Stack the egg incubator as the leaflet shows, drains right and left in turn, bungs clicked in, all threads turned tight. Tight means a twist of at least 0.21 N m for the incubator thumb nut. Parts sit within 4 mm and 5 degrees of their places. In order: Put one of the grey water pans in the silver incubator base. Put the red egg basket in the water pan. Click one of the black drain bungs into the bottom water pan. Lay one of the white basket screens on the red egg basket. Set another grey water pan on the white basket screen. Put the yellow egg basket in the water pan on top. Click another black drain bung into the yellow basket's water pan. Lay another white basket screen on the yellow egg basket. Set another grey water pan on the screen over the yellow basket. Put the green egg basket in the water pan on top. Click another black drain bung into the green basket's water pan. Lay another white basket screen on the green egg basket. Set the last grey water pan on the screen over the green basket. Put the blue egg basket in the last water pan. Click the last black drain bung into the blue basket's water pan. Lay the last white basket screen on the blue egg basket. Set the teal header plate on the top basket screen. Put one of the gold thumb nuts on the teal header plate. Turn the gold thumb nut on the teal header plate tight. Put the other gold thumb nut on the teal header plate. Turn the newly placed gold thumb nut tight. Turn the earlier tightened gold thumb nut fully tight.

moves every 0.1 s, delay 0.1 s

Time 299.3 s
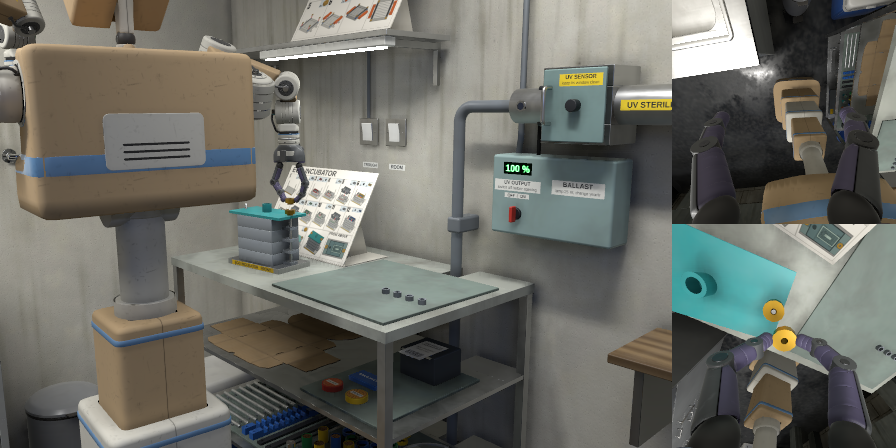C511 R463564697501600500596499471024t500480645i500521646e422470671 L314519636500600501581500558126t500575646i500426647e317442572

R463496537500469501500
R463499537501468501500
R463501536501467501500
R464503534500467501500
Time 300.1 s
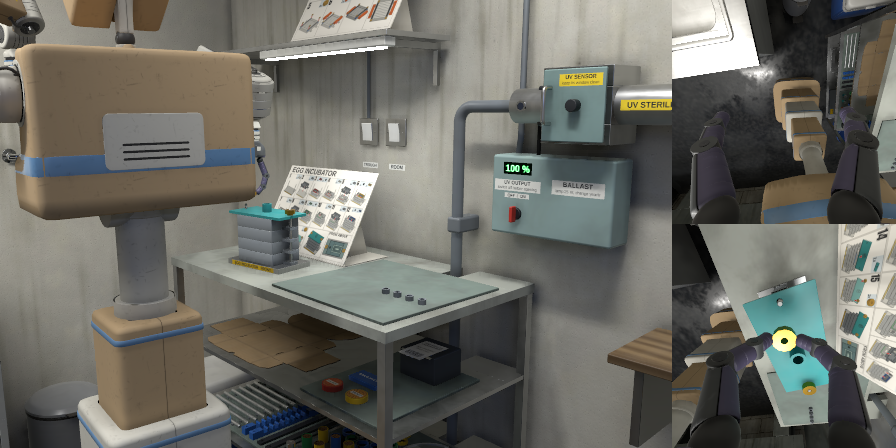C511 R434566727500600499585500553024t500480645i500521646e422478675 L314519636500600501581500558126t500575646i500426647e317442572

R499504498
R502501494500500500500
hold
hold
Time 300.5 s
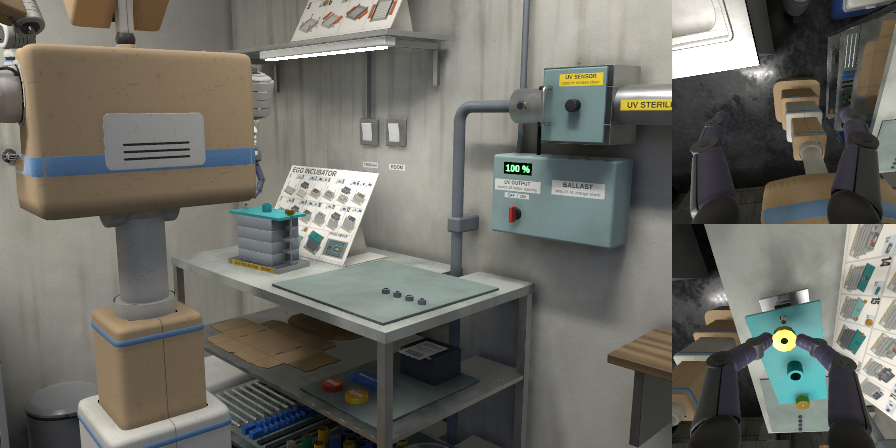C511 R433567728500600499583500556024t500480645i500521646e422479675 L314519635500600501581500558126t500575646i500426647e317442572

R497504498
R493507502
R495507501
R499505495
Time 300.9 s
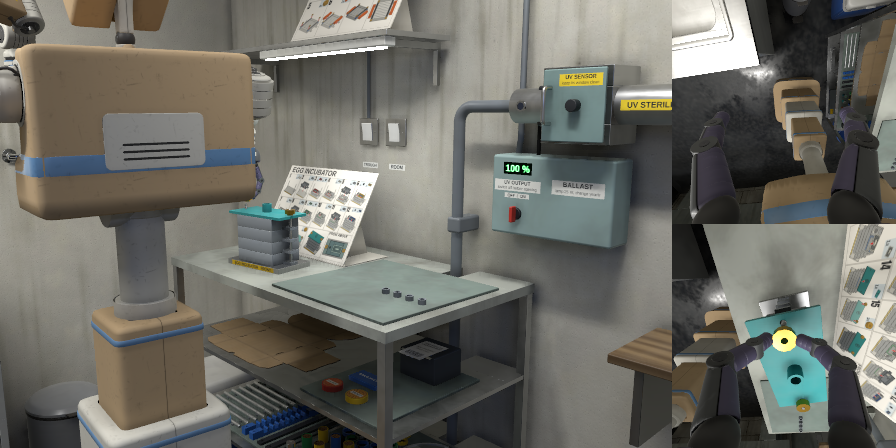C511 R431569731500600499583500556024t500480645i500521646e424481677 L314519636500600501581500558126t500575646i500426647e317442572

R501505492
R501506491
R501506491
R501506492
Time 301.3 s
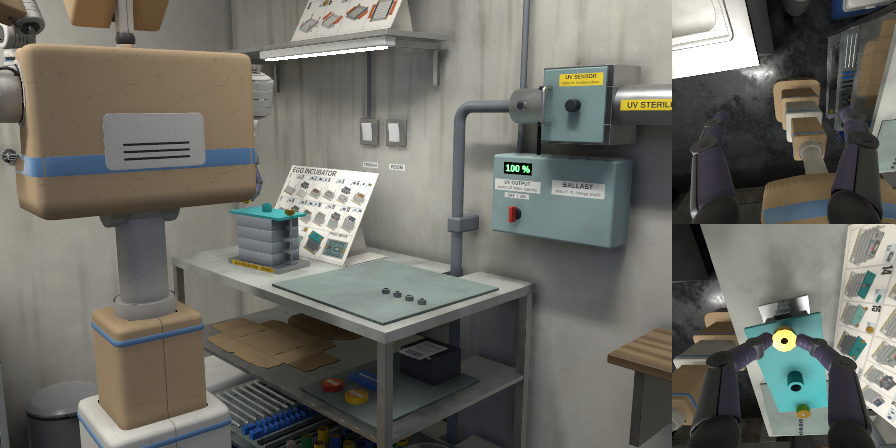C511 R431570731500600500583500556024t500480645i500521646e424482677 L314519636500600501581500558126t500575646i500426647e317442572

hold
hold
hold
R501504492
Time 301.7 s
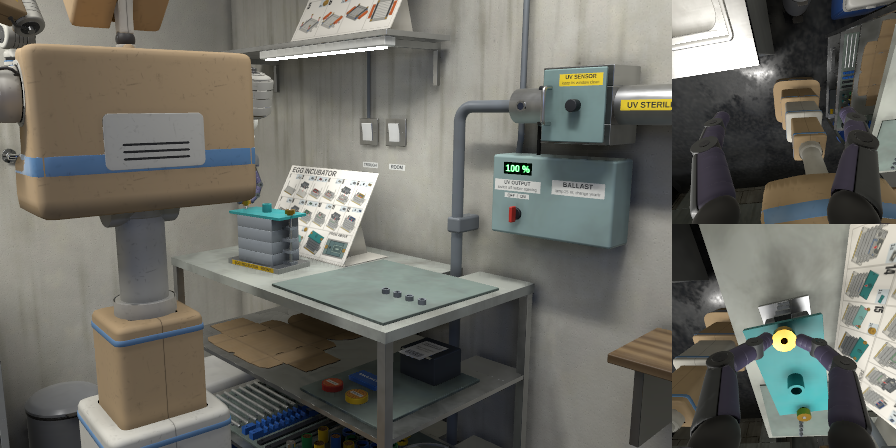C511 R431571731500600499583500556024t500480645i500521646e424483677 L314519636500600501581500558126t500575646i500426647e317442572

R501506492
R501507492e513510508
R501506492499503500500
R502503492500522500500
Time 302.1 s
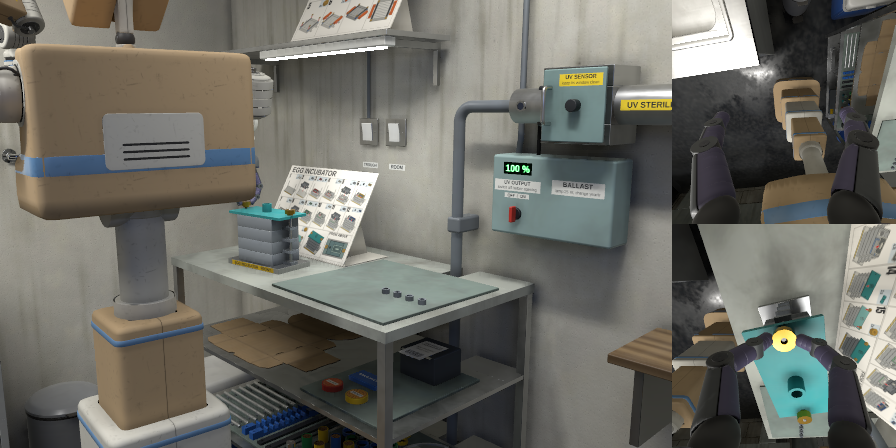C511 R431573731500600499583500556024t500480645i500520646e425483677 L314519636500600501581500558126t500575646i500426647e317442572

R501503493500539500500
R501503493499532499500
R501502493499514499500
hold
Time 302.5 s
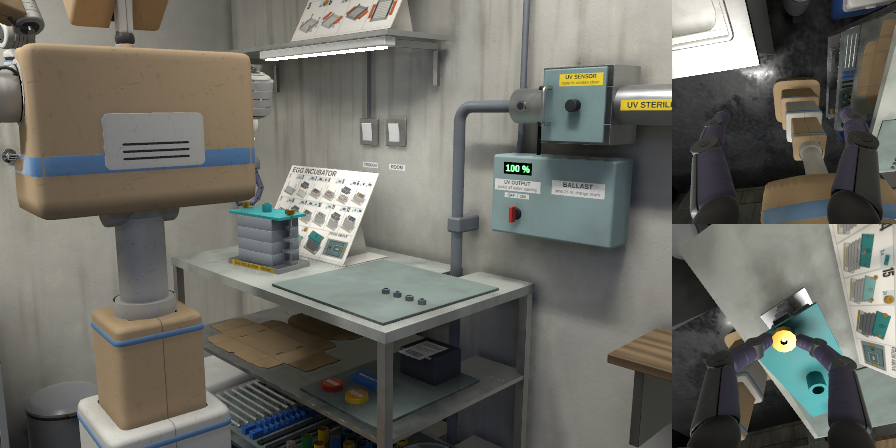C511 R431573731500600499598500520023t500480645i500520645e425480677 L314519635500600501581500558126t500575646i500426647e317442572

hold
R501503492t500511497i500484495
Rt500504499i500494499
R502503493t500499500i500501500
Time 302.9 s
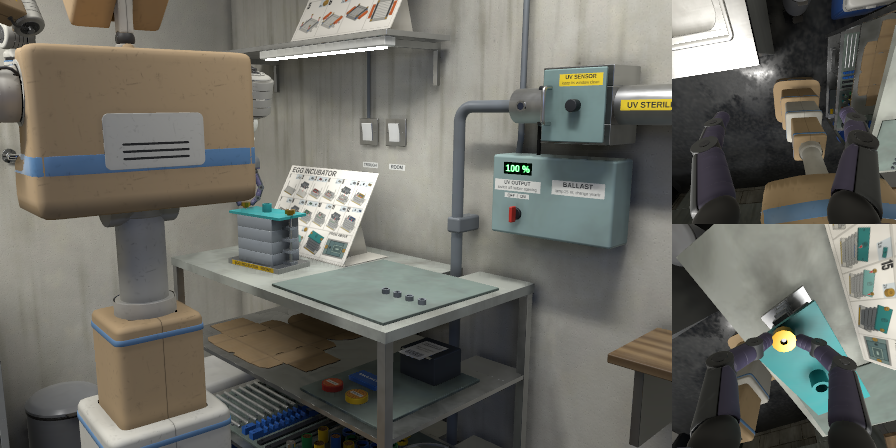C511 R431573731500600500598500519024t500479646i500520646e425480677 L314519636500600501581500558126t500575646i500426647e317442572

Rt500497500i500503500
Rt500495500i500505500
Rt500483500i500518500
Rt500469500i500528501
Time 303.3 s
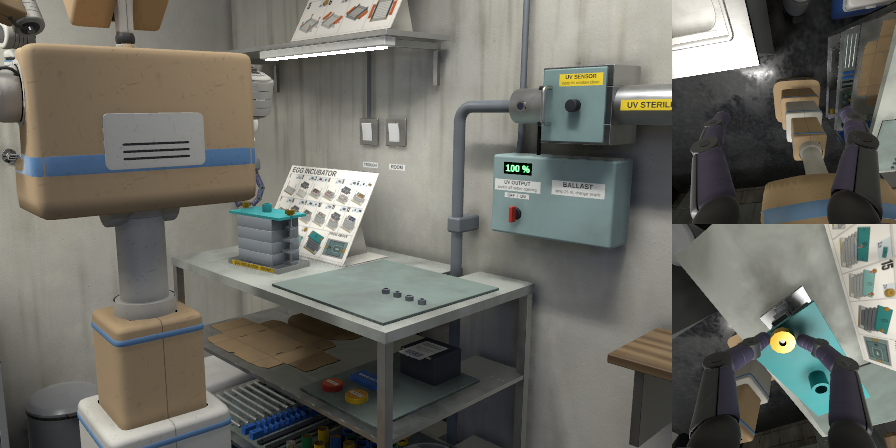C511 R431574732500600500598500519037t500472646i500526646e425481677 L314519636500600501581500558126t500575646i500426647e317442572

Rt500466500i500534501
Rt500477500i500525500
hold
hold
